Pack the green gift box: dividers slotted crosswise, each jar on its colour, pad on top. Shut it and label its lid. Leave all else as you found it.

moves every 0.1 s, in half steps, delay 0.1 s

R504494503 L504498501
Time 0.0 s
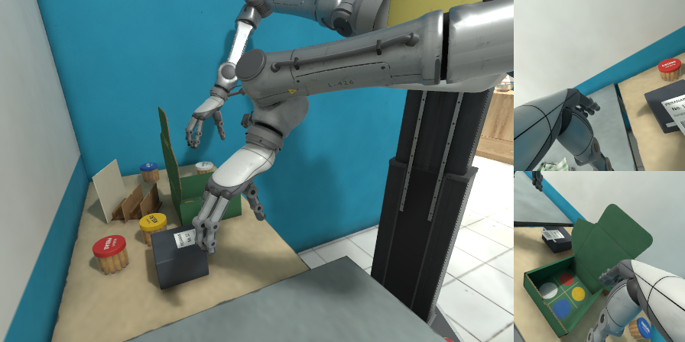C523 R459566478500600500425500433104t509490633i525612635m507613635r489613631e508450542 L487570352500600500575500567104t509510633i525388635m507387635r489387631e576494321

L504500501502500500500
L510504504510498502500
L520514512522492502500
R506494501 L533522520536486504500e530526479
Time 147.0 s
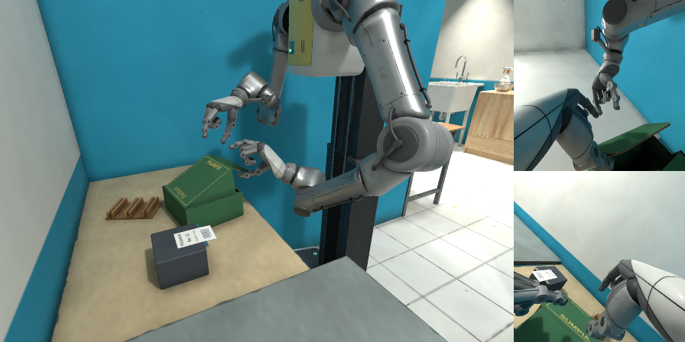C523 R467557456469590469436456437038t513513634i516589635m507547580r489543572e515561564 L484573447405525518524597495050t511495634i516404635m507453580r489457571e574541373

L492464497i500500501
L494472497
L498486500
Lt500499501
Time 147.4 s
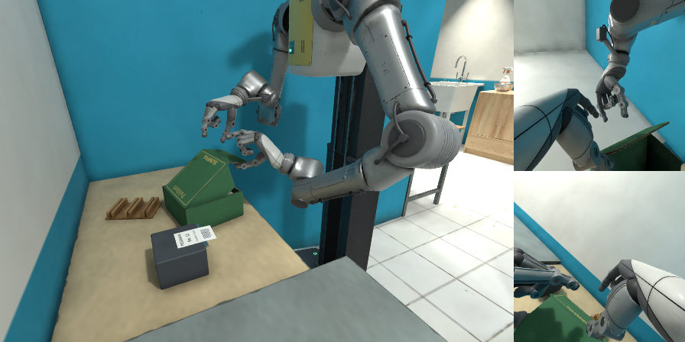C523 R467556456469590469435456438038t513513634i516589635m507547580r489543572e515561564 L482566446405524518524597495051t511495634i516403636m507453580r489457571e574538370

hold
Lt500498501
hold
Lt500498500
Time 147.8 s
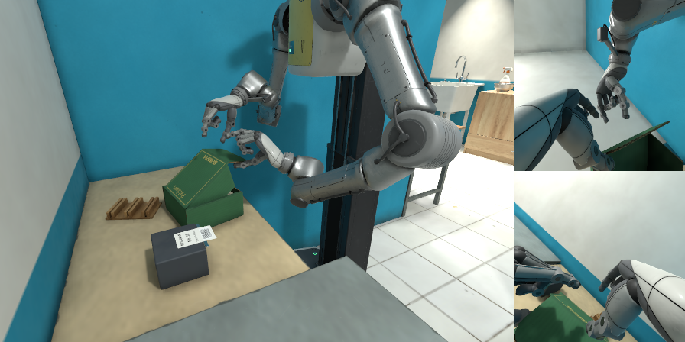C523 R467556456469590469435456438038t513513634i516589635m507547580r489543572e515561564 L482565446405524518524597495051t511495634i516404636m507453580r489457571e574538370

L501498504
hold
hold
hold
L512512492t500502500i501501500
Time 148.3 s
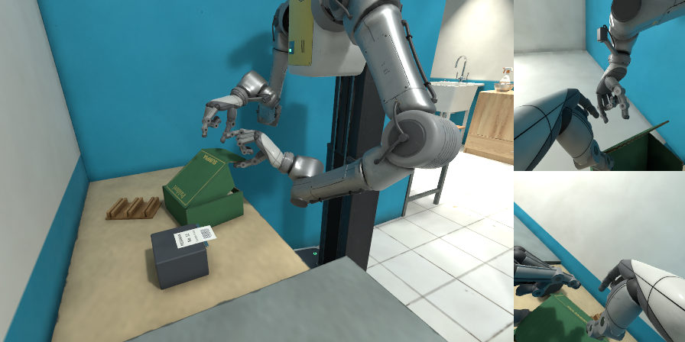C523 R467556456469590469435456438038t513513634i516589635m507547580r489543572e515561564 L482565446405524518523597495050t511494634i516404636m507453580r489457571e574538370

L520526477504498499500i501505500
L529526464513494494500i500508500
L532520459520490489500t500502500i500510500
L525516464527486486500t500502500i500510500
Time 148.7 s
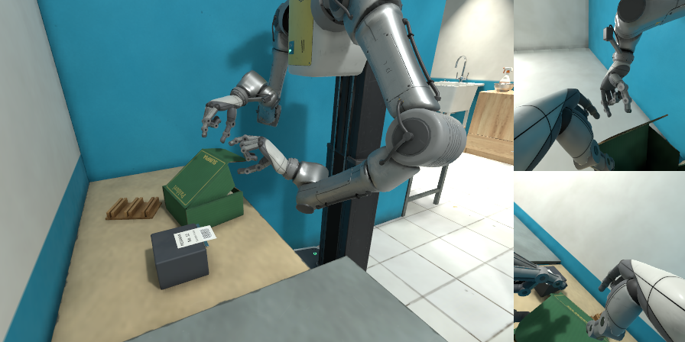C523 R467556456469590469435456438038t513513634i516589635m507547580r489543572e515561564 L485569443405524518525597498049t511495634i517407636m507453580r489457571e576537369

L513512474529486485500i500510500
L501512484529486483500t500502500i500511500
L494512489531484483500t500502500i500511500
L491512492531484485500t500502500i500511500
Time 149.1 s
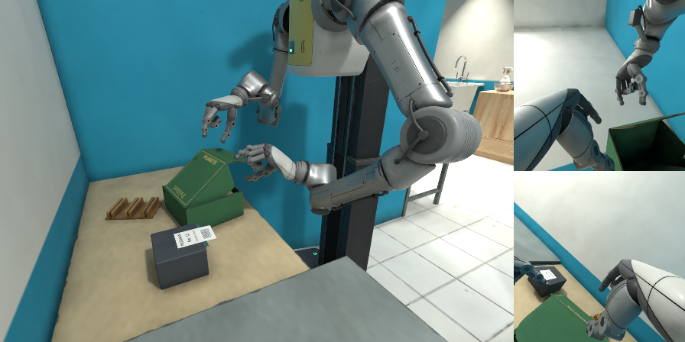C523 R467556456469590469435456438038t513513634i516589635m507547580r489543572e515561564 L489573435406532515534592520045t511497634i516420636m507453580r489457571e583536371

R504500501 L489512492529486485500t500502499
R513508498498500502500 L489512492529486483500t500499500i500504499
R521516496497500504500 L489512492531484483500t500490500i501509497m500500498r500500499
R525520494497500506500 L491512492531484485500t500498500i500501500m500499500r500500501
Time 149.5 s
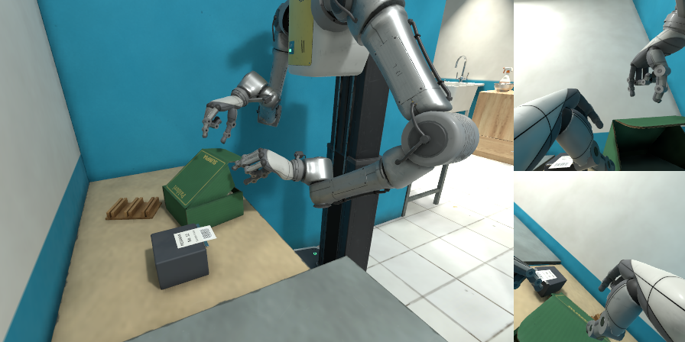C523 R467557456469590469435456438038t513513634i516589635m507547580r489543572e517561564 L486576432409540514541579545041t510499634i517432636m507453580r489457571e586539375

R525522494495500503500 L491512492531486485500t501497500m500500501r500500501
R525522496495498503500 L489514492529486483500t500497500m500500501
R521520496497498504500 L487514492529486483500t501492500
R513512498498500502500 L489512492531486483500t502490500
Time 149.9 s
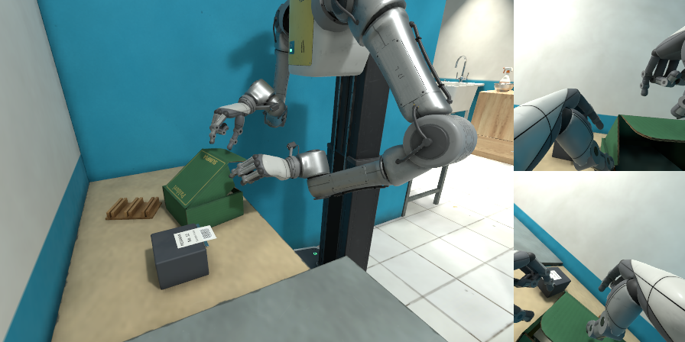C523 R473562454466588466437452439038t513513634i516589635m507547580r489543572e524562565 L484580430414548515544558569034t511493634i517434636m507453580r489457572e589541379

R506504501 L490512490531486483500t502489500
L489512492529486483500t502489500
R502498502 L489512492529484483500t502489500
L490512490529484485500t502489500
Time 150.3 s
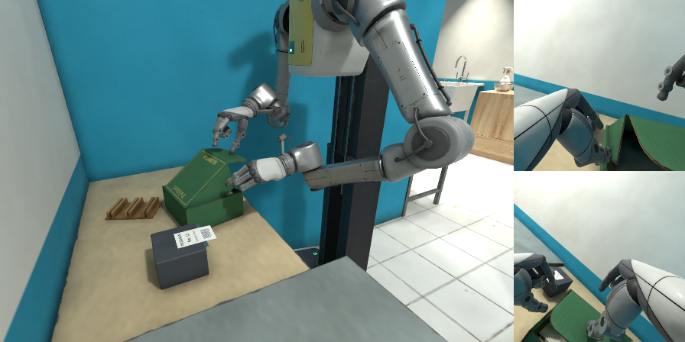C523 R474564453465587466437451439038t513513634i516589635m507547580r489543572e526562566 L481584428419555519542533584021t513480634i517433636m507453580r489457572e591543383

L489514492529486485500t502489500
L489516494527488484500t500496499i500505498r500500499
L487516496525488486500t501490497i502512496m500500497r500500497e502514523
L484520501516492491500t500499500i500499500m499500500r500500499e504520535
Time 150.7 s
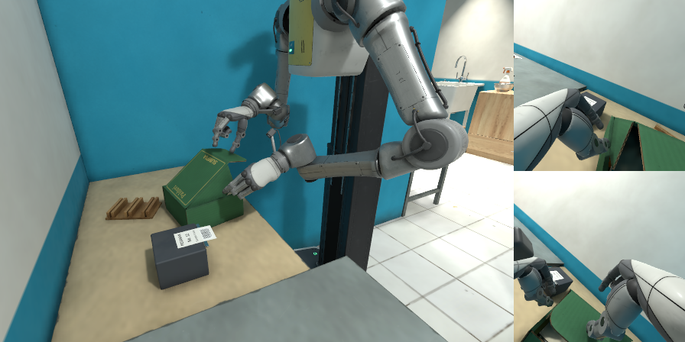C523 R474564453465587466437451439038t513513634i516589635m507547580r489543572e526562566 L479587426423559523536511593009t515469634i517434636m507453580r489457572e592545386

L483522507t499500500i500498501m500500501r500500501e496520532
L489522506t500494499i500504499m500500499r500500499
L495518505t501484495i502515494m500500496r500500497
L499510504t499503501i499494501m500500501r500500501
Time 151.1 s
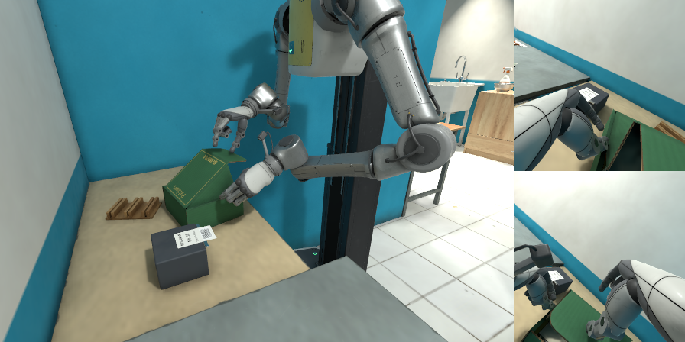C523 R474564453465587466437451439038t513513634i516589635m507547580r489543572e526563566 L475593426425561525532500595003t516465633i518439634m507453580r489457570e591548392

Lt499507503m500500502
hold
L502500502t499507502m500500501
Lt499507502
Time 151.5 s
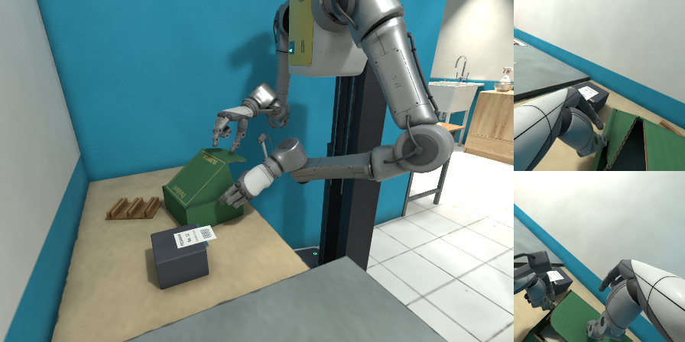C523 R474564453465587466437451439038t513513634i516589635m507547580r489543572e526563566 L474594426425561525532500595001t517461633i517434635m507453580r489457571e591549392

Lt499508502
Lt498509502
R499498504 Lt498510502
Lt498511502
hold
Lt499507501
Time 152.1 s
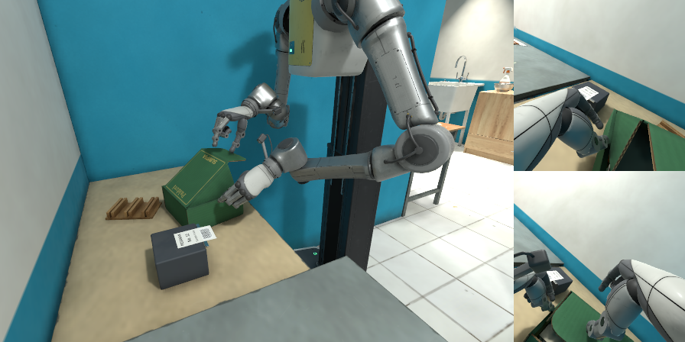C523 R474564453465587466437451439038t513513634i516589635m507547580r489543572e526563566 L474594426425561525532500595007t516466634i517434635m507453581r489457571e591549392

L502500502
Lt499504501
hold
R501500504 L502496502t500502501
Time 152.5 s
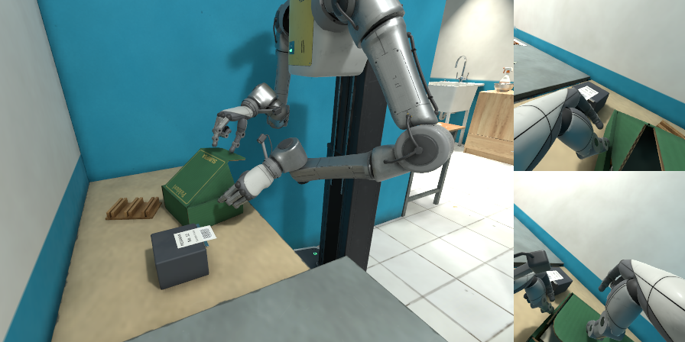C523 R474564453465587466437451439038t513513634i516589635m507547580r489543572e526563566 L474594426425561525532500595009t515468635i517434635m507453581r489457571e591549392

R498500510500498500500 L502488502
R498500514500496500500 L501484508t500501500
R498500514500494500500 L497488516t501497499
R498500512 L497496516t501496499
